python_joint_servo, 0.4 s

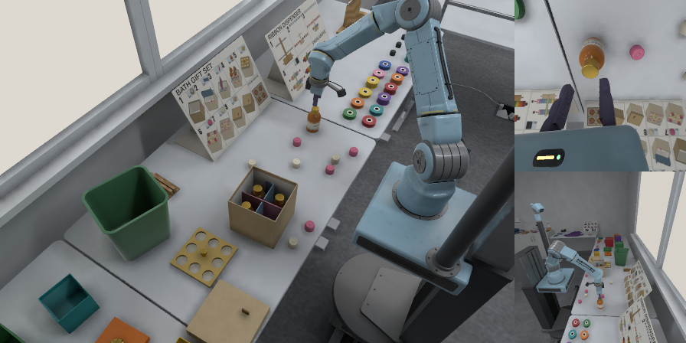R joints 51 46 40 106 -55 51 -12, 523 -201 152, 1 0 -100, -18 98 -1, 41. Torso joints 584. Base. Camera 101 884 1093, 34 -55 -76, -85 -53 1
arm.servo_j([0.883, 0.796, 0.691, 1.847, -0.957, 0.885, -0.204])
arm.gripper.move(0.041)
torso.move(0.584)
base.move(0.000, 0.000, 0.000)

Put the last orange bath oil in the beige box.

arm.servo_j([0.876, 0.805, 0.681, 1.848, -0.963, 0.872, -0.192])
